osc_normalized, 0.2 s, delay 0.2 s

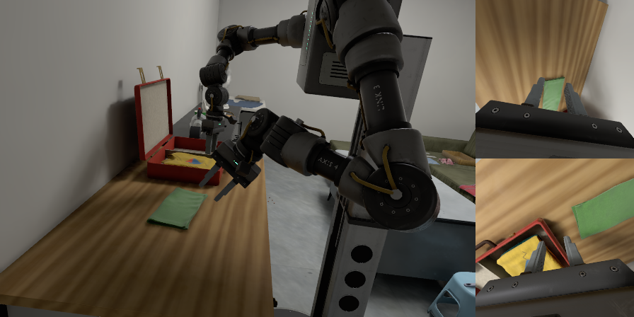R 415 -213 156, 2 9 -100, 25 97 9, 36. L 322 249 200, 57 -8 -82, 81 -13 57, 40. Base. Camera 203 961 520, 8 -95 -31, -99 -12 10

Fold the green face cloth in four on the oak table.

[0.000, 0.000, 0.000, 0.000, 0.000, 0.000, 0.34, -0.003, 0.001, -0.003, 0.000, 0.000, 0.000, 0.28, 0.000, 0.000, 0.130]
